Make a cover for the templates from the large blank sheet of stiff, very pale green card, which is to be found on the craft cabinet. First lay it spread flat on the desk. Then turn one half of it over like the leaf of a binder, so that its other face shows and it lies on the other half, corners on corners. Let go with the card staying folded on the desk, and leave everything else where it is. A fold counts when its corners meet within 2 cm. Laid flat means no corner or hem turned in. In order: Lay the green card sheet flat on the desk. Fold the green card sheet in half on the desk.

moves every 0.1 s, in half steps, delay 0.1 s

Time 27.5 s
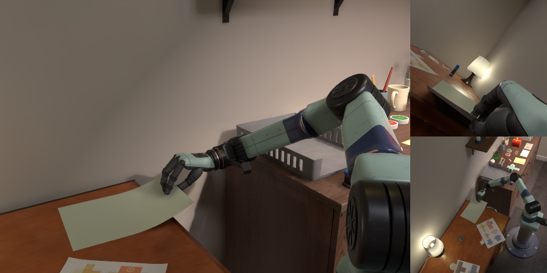C519 R476621491437571468437429468000t515538625i521552626m504552625r487549622l472550610e581556460

Rt500504499i500497499m500499500
Rt500509497i499495498m500498499
Rt501514495i499492498m501497498
Rt501517494i499491497m501496498
Ri499491497
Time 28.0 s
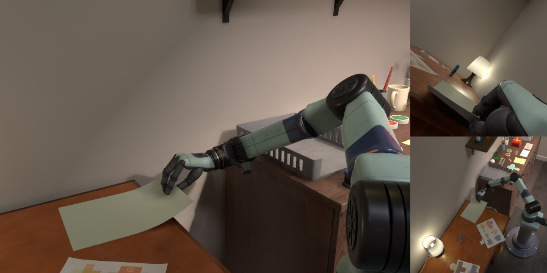C519 R476621491437571468437429468000t515538625i521551626m504551626r488547622l472549610e581556460

hold
R496484496502500498500t501516495i498493497
R483450490505500491500t501515495e489440489
R472414485508500485500
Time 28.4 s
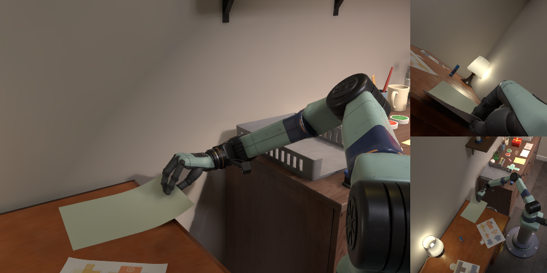C519 R476620491437571468437430468000t515539625i521551626m504551626r488547622l472549610e581556460

R463390480510500481500t501514495
R459384478512500479500t501513496i500493498
R457382477511500477500
R453384475513500474500
